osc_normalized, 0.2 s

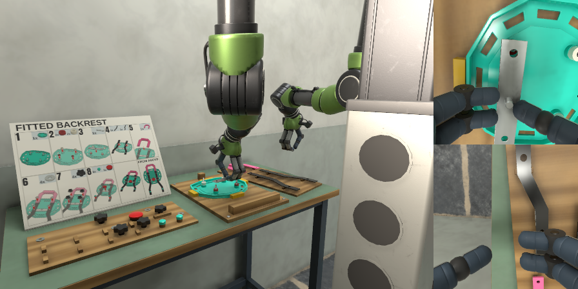R 448 -381 115, 1 -5 -100, -14 99 -5, 24, tips 0 -21 129, 12 20 131, -12 20 131. L 435 -42 59, 4 1 -100, 100 2 4, 12, tips 0 15 129, 12 -14 131, -12 -14 130. Base. Camera -286 511 355, 80 -56 -19, -57 -82 0

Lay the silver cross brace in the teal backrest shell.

[0.000, 0.000, 0.000, 0.000, 0.000, 0.000, 0.62, 0.000, 0.000, 0.000, 0.000, 0.000, 0.000, 0.000, 0.000, 0.000, 0.000, 0.002, -0.001, 0.000, 0.000, 0.000, 1.00, 0.000, 0.000, 0.000, 0.000, 0.000, 0.000, 0.000, 0.000, 0.000, 0.000, 0.000, 0.000]
